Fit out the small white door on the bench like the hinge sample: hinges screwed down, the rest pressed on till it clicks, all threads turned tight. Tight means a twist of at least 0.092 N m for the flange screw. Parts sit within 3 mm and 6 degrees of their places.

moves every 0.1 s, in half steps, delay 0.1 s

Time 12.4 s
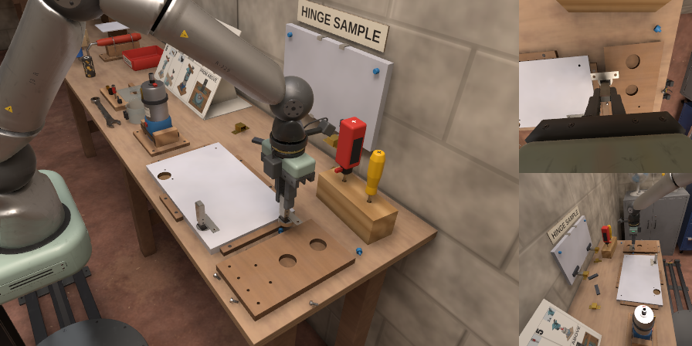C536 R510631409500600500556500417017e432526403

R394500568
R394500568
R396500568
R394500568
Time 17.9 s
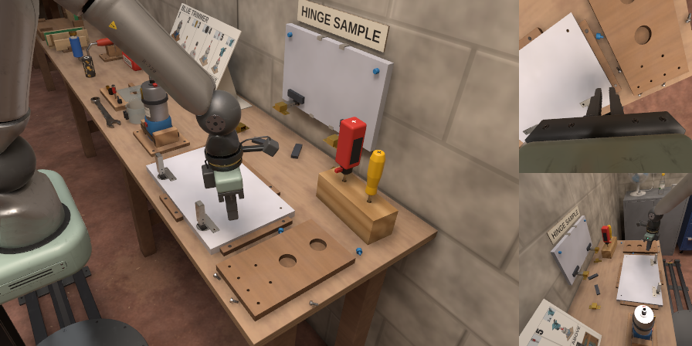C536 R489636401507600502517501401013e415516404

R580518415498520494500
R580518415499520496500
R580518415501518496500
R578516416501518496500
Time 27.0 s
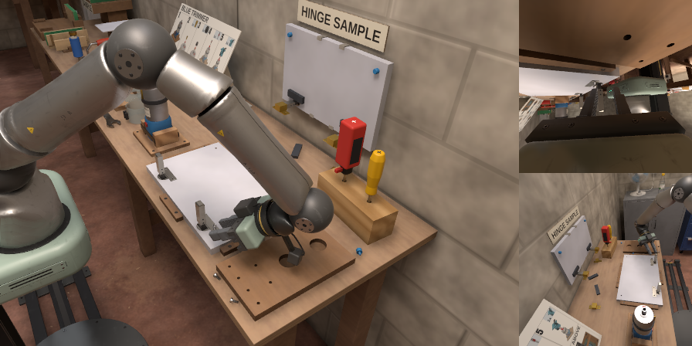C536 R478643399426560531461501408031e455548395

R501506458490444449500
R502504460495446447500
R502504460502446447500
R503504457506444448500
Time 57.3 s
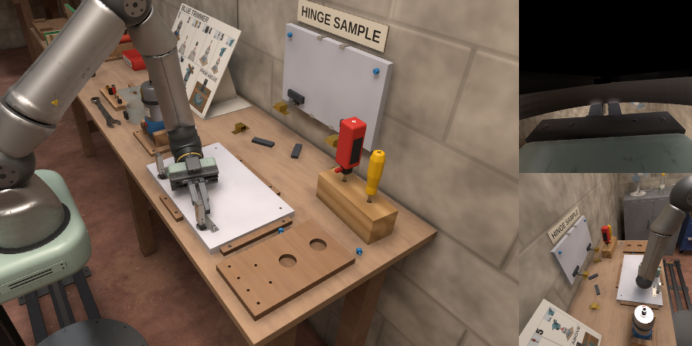C536 R470646416531535412594500533008e438540442

R500502500500500500510
R500502500500500500507
hold
hold
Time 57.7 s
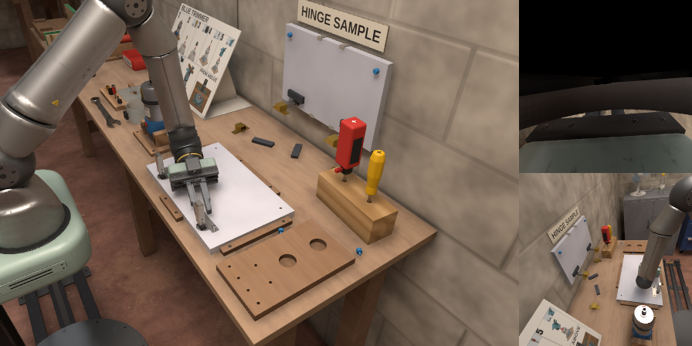C536 R470646416531535412594500533015e438540443

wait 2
R501496502
R499488504502500499500
R495468512509500501500e479468473
R494448519517500507500
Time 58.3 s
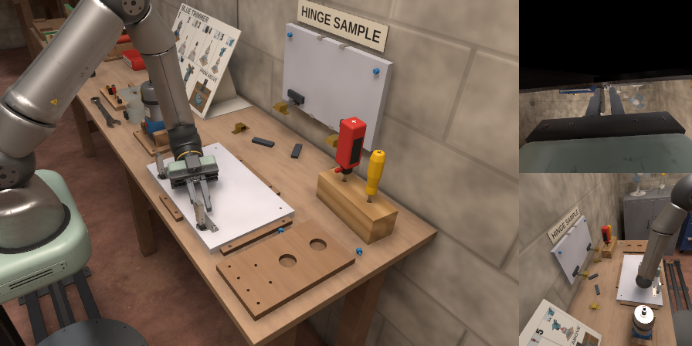C536 R470644417531536412594500533015e437539442

R499434511536500514500
R510436499555496520516
R524470484565490525500
R537510477568484528500
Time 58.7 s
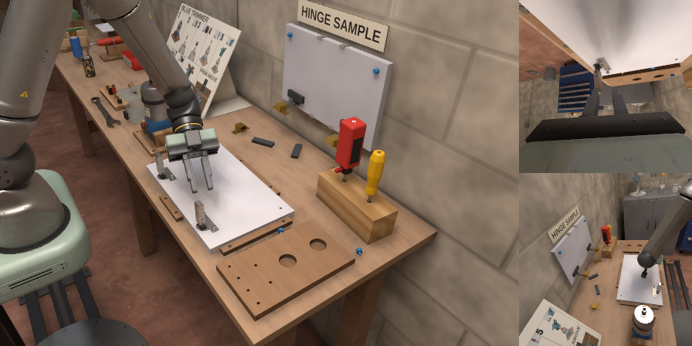C536 R471631418527565429593500535031e421522425

R546534472566480529500
R550540471564480530500
R550542471561480531500
R548542472556480530500
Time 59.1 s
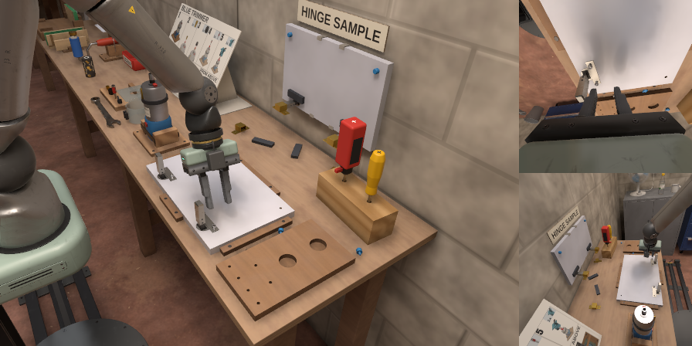C536 R480639412514595472588501548031e414516407

R533534479541484522500
R519526487525490513500
R506516498511496507500
R501508497
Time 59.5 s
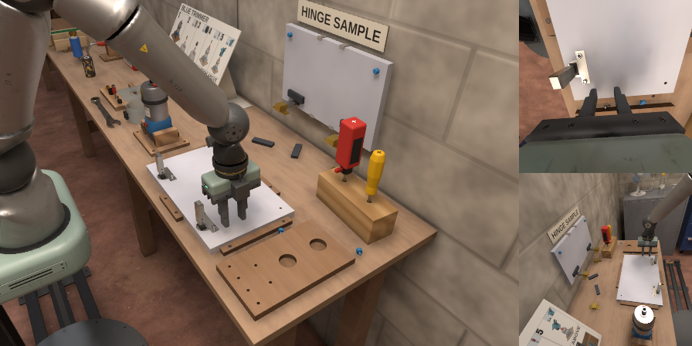C536 R487646408501600499582500557031e424522392

R500502500
hold
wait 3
R501502497
R506502492
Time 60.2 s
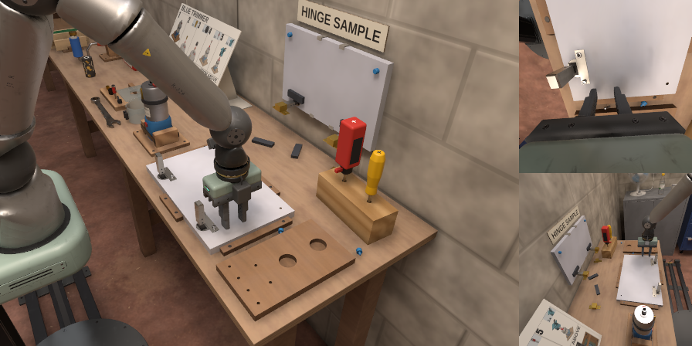C536 R487646408500600500582500557031e426523391

R514504479502500499500
R522506465
R526508458
R527508460
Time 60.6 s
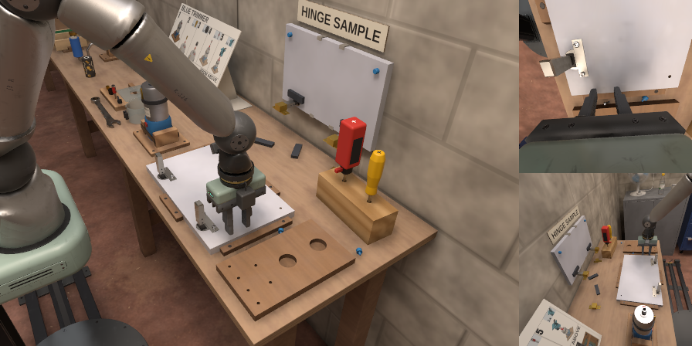C536 R489647404500600501582500557031e427524388

R520512470
R511514484
R504514492
R501514497
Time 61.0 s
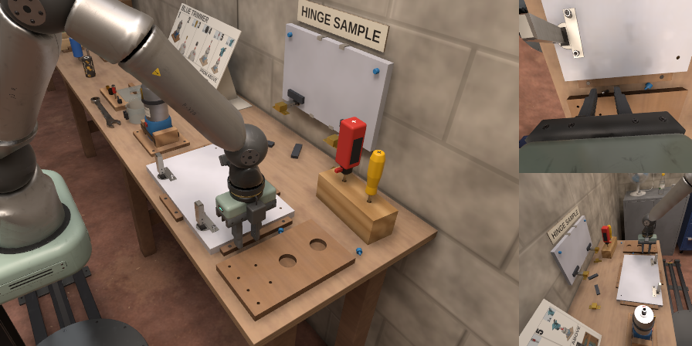C536 R494650397500600501582500557031e431527385

R502514499
R500514500
R500510500
hold
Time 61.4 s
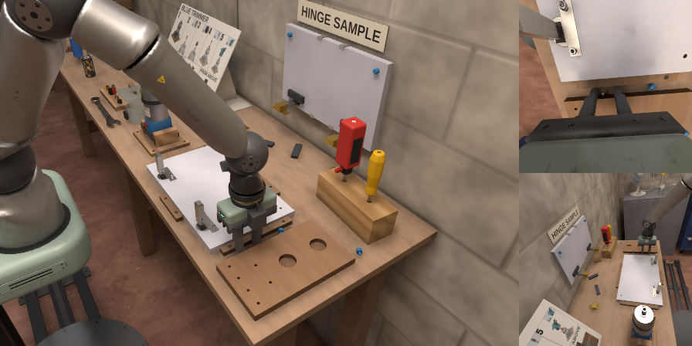C536 R494653397500600500582500557031e433528385

hold
hold
R500502500
R500504500
R500508500
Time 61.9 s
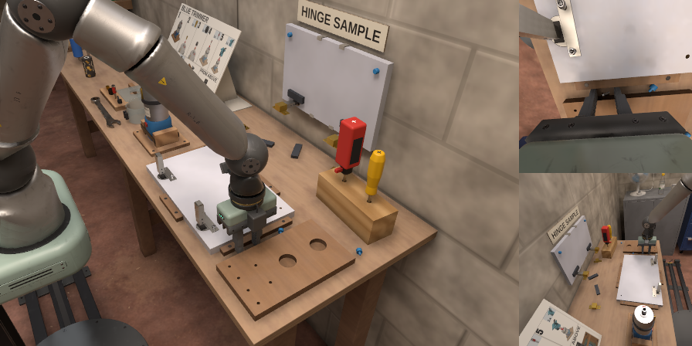C536 R494653397500600500582500557031e433529384

R500510500
R500508500
R500504500
hold
hold
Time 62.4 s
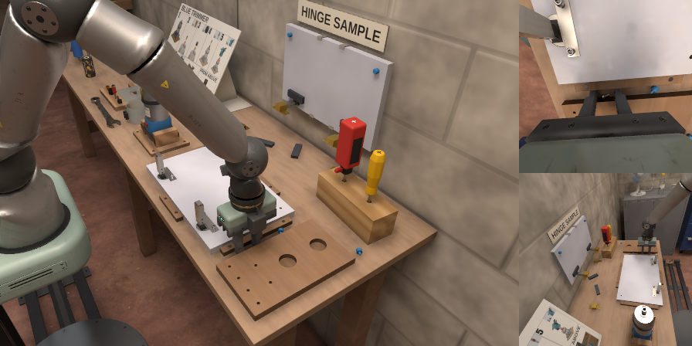C536 R494655397500600500582500557031e434529384

R500504500500500500469
hold
R503504503
hold
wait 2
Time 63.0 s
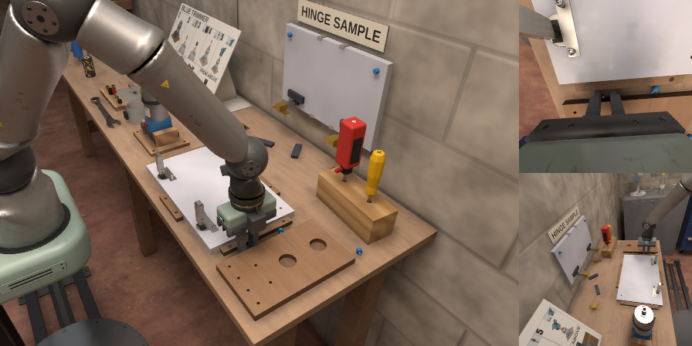C536 R494655397500600500583500556015e434529385

R501500502
R501492502
R497474505
R495460516500502500500
R480462549501506502500
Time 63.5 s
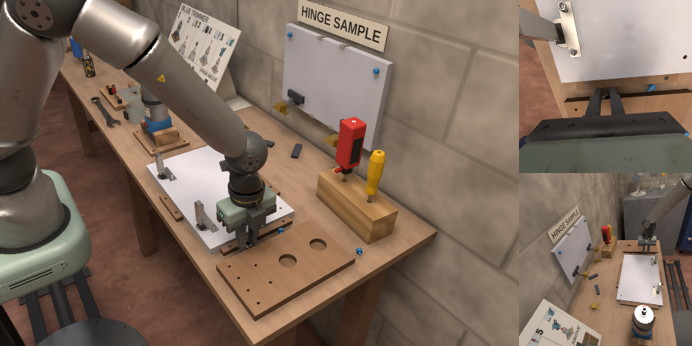C536 R494651398500600500583500556015e432528385

R468472578500510500500
R459486602500514500500
R453494614500514500500
R452498619501514502500
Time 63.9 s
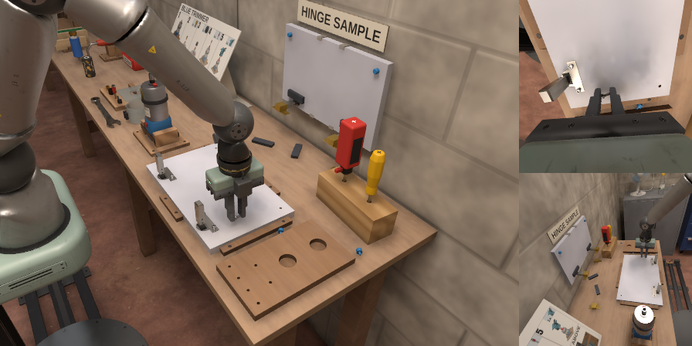C536 R486646416500600500587500549015e427523394

R450498619501516502500
R452500619500516500500
R454500616500514500500
R460506597501512502500
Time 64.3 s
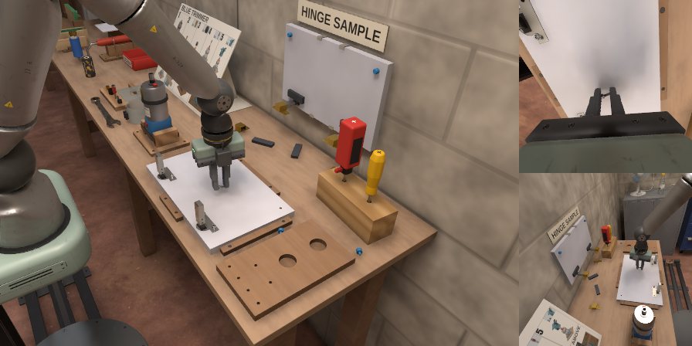C536 R476646442500600500592500539015e424521406

R471514573503510501500
R484520541502506499500
R492520515
R499514503
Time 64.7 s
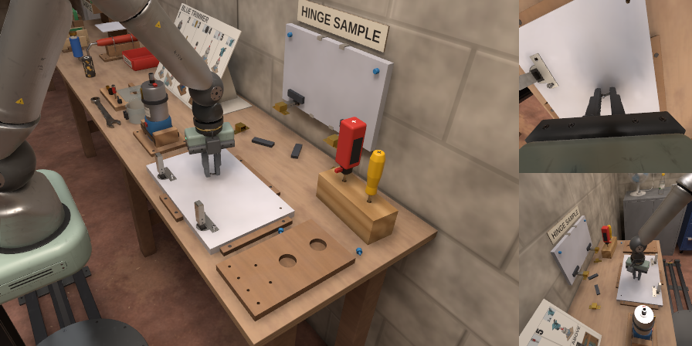C536 R470649456500600500594500533015e426522415

R500506500
hold
hold
hold
R502500499500500500510
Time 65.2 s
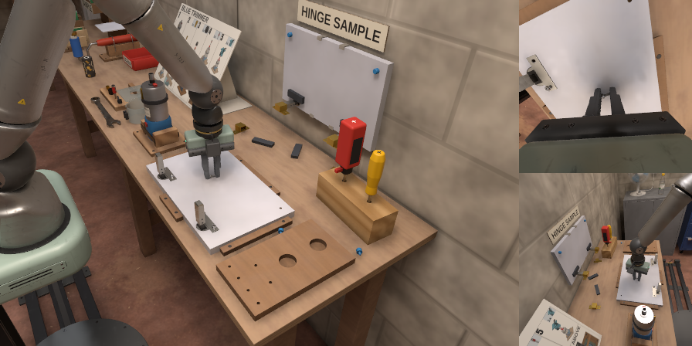C536 R470650456500600500594500533015e427523415

hold
hold
hold
hold
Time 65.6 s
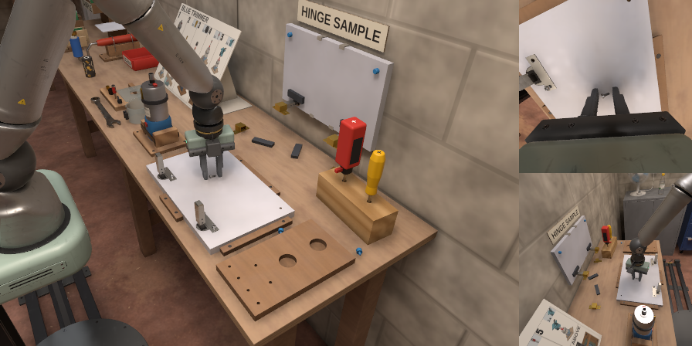C536 R470650456500600500594500533025e427523415

hold
R498496501
R498490501500502500500
R500480500500510500500
R499474498503520501500
R497478497504538501500
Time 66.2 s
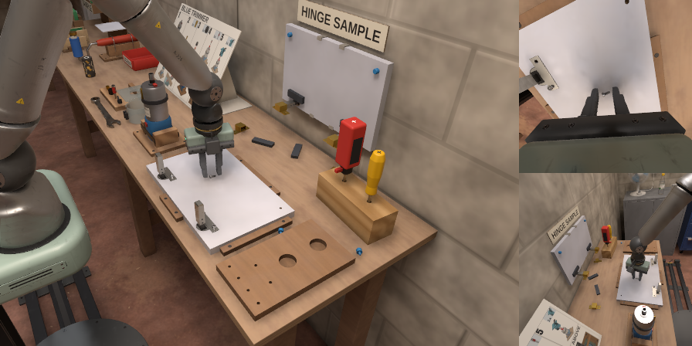C536 R470648456500600500595500530025e425522415

R496486495504554501497
R497490497506564500500
R496492495506566500500
R496492495508568499500
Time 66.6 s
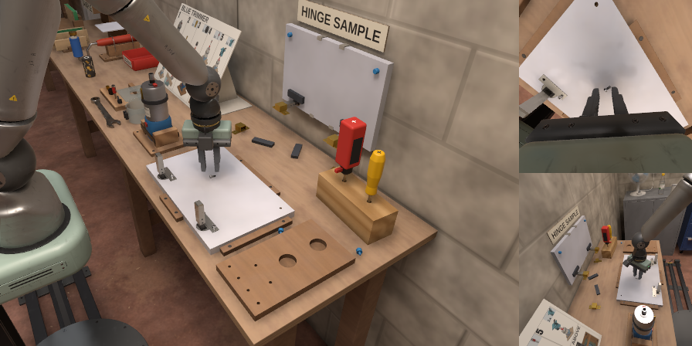C536 R469644455501600504600500493022e420519415

R496494495508568498500
R496492495506568498500
R497494497506566498500
R497494497505562496500
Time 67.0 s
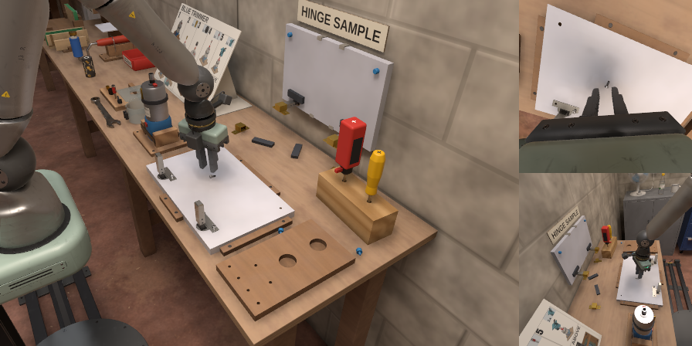C536 R468643454505600508583500444022e415517416

R496494495503554495500
R497496497501536497500
R500498500502518499500
R500500500502508499500
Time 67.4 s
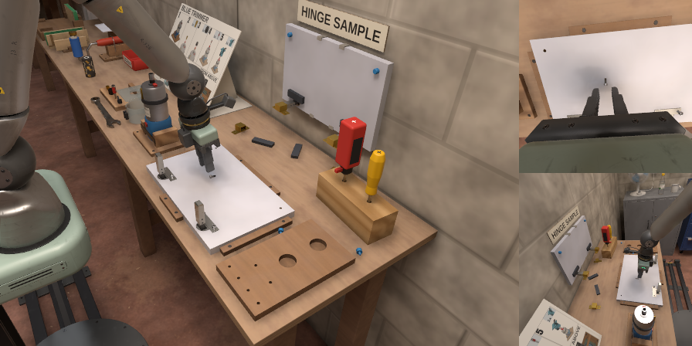C536 R468641453511599507555500416022e410516417

hold
hold
hold
hold
R500504500
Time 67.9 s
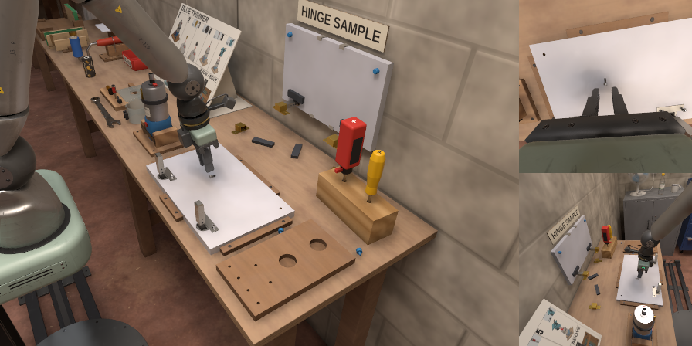C536 R468641453512599508552500414022e410515417

R500512500498498501500
R499526498
R500536500
R500534500
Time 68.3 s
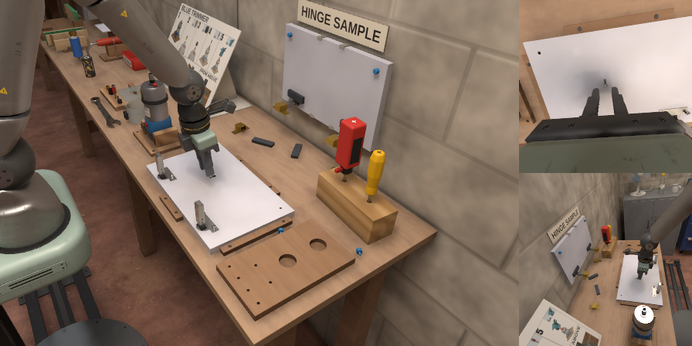C536 R468645453511599507552500415022e412516419

R500526500
R499514498
R500506500
hold
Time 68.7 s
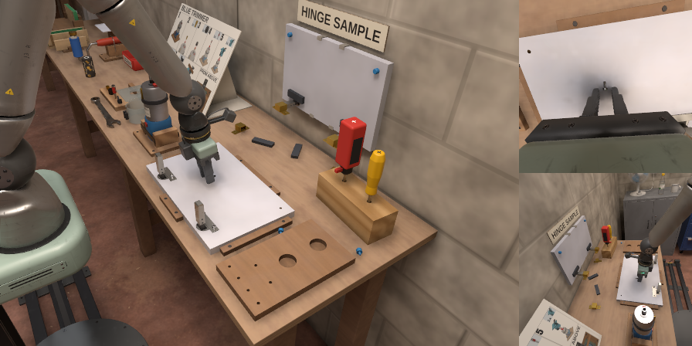C536 R468650453512599507552500415022e416518421

R500504500
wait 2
R500504500500498500478
hold
R500504500500500500500
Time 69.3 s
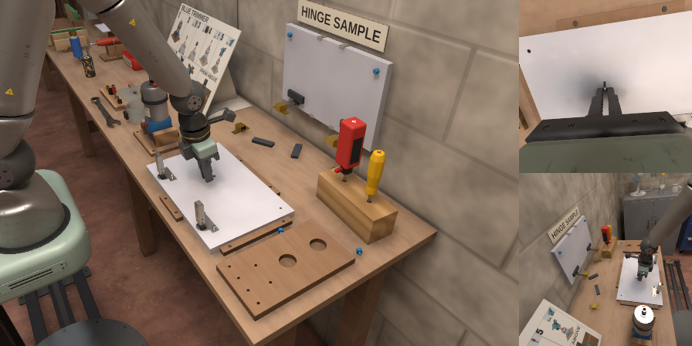C536 R468650453512599507553500415008e416518421

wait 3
R500500500
R500492500
R498474501499500503500
R493460504496500508500
